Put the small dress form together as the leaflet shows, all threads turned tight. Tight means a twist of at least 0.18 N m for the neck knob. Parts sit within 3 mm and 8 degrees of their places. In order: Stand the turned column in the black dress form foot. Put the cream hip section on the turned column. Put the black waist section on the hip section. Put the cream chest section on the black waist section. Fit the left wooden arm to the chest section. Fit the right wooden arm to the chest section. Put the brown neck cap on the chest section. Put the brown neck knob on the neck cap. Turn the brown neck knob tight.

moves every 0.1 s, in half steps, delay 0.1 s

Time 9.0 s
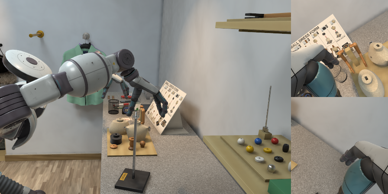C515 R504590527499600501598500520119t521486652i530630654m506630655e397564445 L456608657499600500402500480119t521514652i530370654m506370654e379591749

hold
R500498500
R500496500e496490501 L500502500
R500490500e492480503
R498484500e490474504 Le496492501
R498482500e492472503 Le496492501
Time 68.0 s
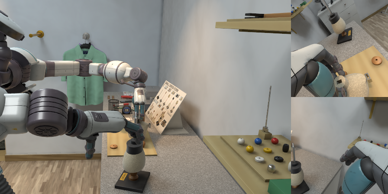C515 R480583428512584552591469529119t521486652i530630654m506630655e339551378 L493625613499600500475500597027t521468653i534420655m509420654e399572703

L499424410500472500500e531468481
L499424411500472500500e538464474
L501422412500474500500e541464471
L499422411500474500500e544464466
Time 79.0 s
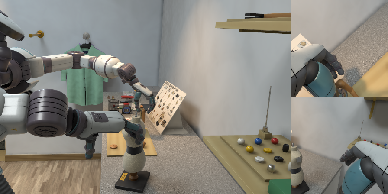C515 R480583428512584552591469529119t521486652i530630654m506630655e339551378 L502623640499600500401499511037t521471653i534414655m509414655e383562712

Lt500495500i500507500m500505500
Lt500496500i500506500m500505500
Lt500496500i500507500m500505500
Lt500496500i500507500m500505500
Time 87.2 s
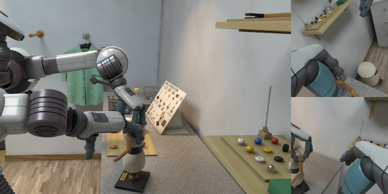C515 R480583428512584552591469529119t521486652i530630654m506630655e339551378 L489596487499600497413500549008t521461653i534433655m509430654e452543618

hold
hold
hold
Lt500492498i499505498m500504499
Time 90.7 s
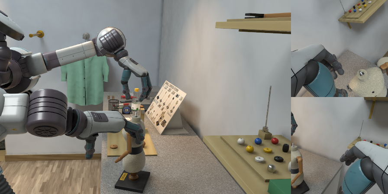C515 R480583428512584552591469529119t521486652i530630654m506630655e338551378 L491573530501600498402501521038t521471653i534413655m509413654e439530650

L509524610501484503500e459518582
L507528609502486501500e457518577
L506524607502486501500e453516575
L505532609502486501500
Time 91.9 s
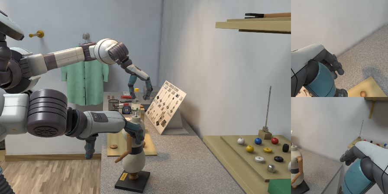C515 R480583428512584552591469529119t521486652i530630654m506630655e339551378 L495591598500600499401500489038t521471653i534413655m509413654e408546695

L507530609502484501500e439520546
L507526609500484500500
L506526607500486500500
L505528609502486501500
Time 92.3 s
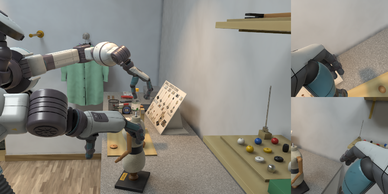C515 R480583428512584552591469529119t521486652i530630654m506630655e339551378 L497596621500600499402500479038t521471653i534413655m509413654e396550704

L508526607502486501500
L507526603502486501500e452514525
L506524594500486500500e455510521
L505520583501488498500e460510519
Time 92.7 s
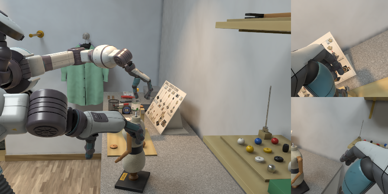C515 R480583428512584552591469529119t521486652i530630654m506630655e339551378 L498602643499600500405499469038t521471653i534413655m509413654e385555710

L505520575503490499500e468514515
L504528560502492501500e475514511
L503534543e481508508
L501542523
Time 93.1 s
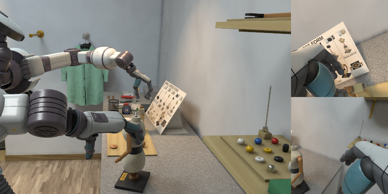C515 R480583428512584552591469529119t521486652i530630654m506630655e339551378 L499607658499600500407499462038t521471653i534413655m509413654e378558714

L500540506500498500500
L501522498501498498500
hold
hold
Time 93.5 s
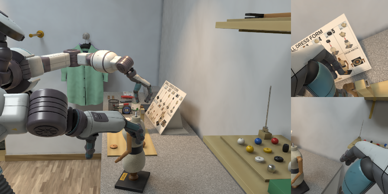C515 R480583428512584552591469529119t521486652i530630654m506630655e339551378 L499614661499600500408499461038t521471653i534413655m509413654e377559714

hold
L500510500
L500524500
L500534500
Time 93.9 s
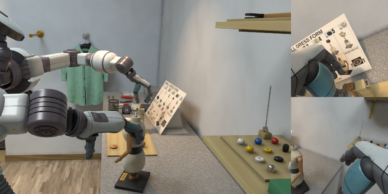C515 R480583428512584552591469529119t521486652i530630654m506630655e339551378 L499614661500600500408500461038t521471653i534413655m509413654e377559714

L500536500
L500530500
L500522500
L500512500
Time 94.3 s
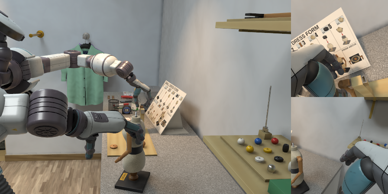C515 R480583428512584552591469529119t521486652i530630654m506630655e339551378 L499621661500600500408500461038t521471653i534413655m509413654e377561714

hold
hold
Lt500497500i500502500m500501500
Lt500494500i500505500m500505500
Li500505500
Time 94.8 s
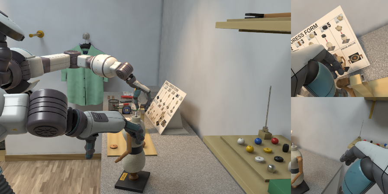C515 R480583428512584552591469529119t521486652i530630654m506630655e339551378 L499623661500600500408500461037t521471653i534413655m509413654e377561714

Lt500495500i500505500m500505500
Lt500496500i500505500m500505500
Lt500496500i500505500m500505500
Lt500496500i500506500m500505500
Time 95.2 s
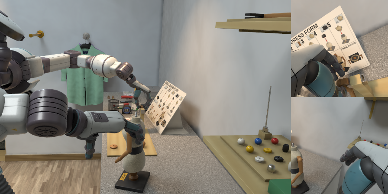C515 R480583428512584552591469529119t521486652i530630654m506630655e339551378 L499623661500600500408500461025t521464653i534420655m509419654e377561714

Lt500501500i500506500m500505500
Lt500501500i500506500m500505500
Lt500502500i500506500m500505500
Li500506500m500505500
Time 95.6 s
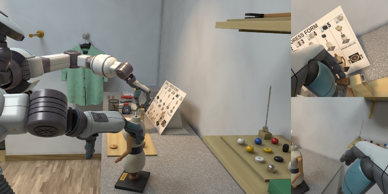C515 R480583428512584552591469529119t521486652i530630654m506630655e339551378 L499623661500600500408500461017t521463653i534427655m509425654e377561714

Li500506500m500505500
Lm500505500
Li499501499m500505500
Lt500496500i499503499m500500499
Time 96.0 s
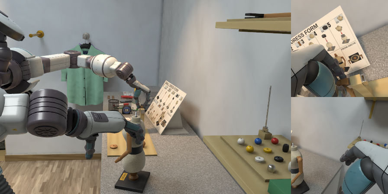C515 R480583428512584552591469529119t521486652i530630654m506630655e339551378 L499623661500600500408500461013t521465653i534432655m509431655e377561714

Lt501491498i499505498m500501498
Lt501489497i499506498m500502498
hold
Lt501491498i498507498m500503499
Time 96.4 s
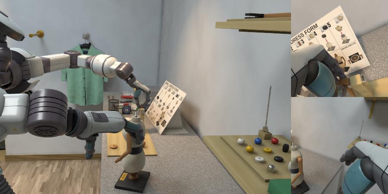C515 R480583428512584552591469529119t521486652i530630654m506630655e339551378 L499623661500600500408500461010t521462653i534432655m509432654e377561714

hold
hold
L498490499
L500478500
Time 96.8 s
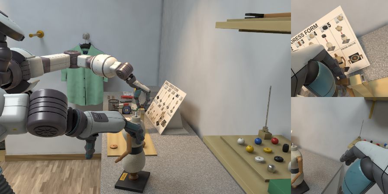C515 R480583428512584552591469529119t521486652i530630654m506630655e339551378 L499623661500600500408500461010t521462653i534432655m509432654e377561714

L500466500
L499460502
L497444501499502502500
L500422500502504501500t501490498e501478498
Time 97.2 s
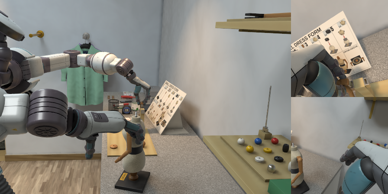C515 R480583428512584552591469529119t521486652i530630654m506630655e339551378 L499616662500600500408500461009t521462653i534433655m509432654e377560714

Re500500500 L500400500502506501500t502489497i499507497m500504498e503472497
L501388496500506500500t502491498i499507498m500503499e506470495
L497392489499506502500
L500388473500508500500t502490498m499504499
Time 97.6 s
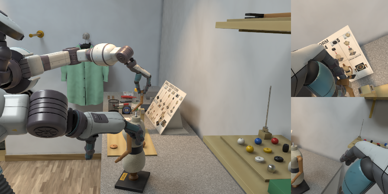C515 R480584428512584552591469529119t521486652i530630654m506630655e339551378 L499595661499600500407500465009t520462653i535433655m509432654e377556714

L501412446502508501500t502489497i498507497
L501434416502508501500e550466476
L502462396502508501500t503490498m500503499
L501486385502508501500t503491498i498506498
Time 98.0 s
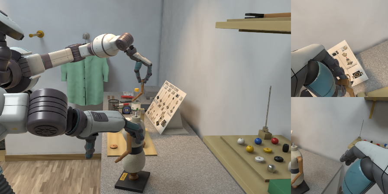C515 R480583428512584552591469529119t521486652i530630654m506630655e339551378 L499578649500600501405500470008t520462653i535433655m509433654e384550711

L502500383502506501500
L501508385500506500500e563476459
L500508387500506500500i498507497m500503498e559476460
L499506384500508500500t502489497i498508497m500504498e563476453
